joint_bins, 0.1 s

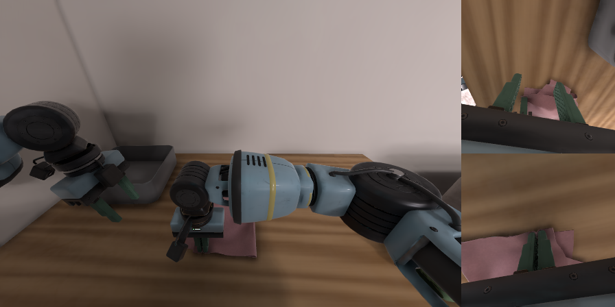R joints 127 2 -92 88 91 -87 -93, 474 71 775, 0 1 -100, 1 100 1, 3. L joints 136 58 -84 111 104 -89 134, 502 250 894, 8 -21 -98, 98 -16 11, 51. Torso joints 255. Base. Head 0 30. Camera 249 0 1181, 87 0 -50, 0 -100 0

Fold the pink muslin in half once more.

128 128 128 128 128 128 128 20 128 128 128 128 128 128 128 118 128 128 128 128 128 128
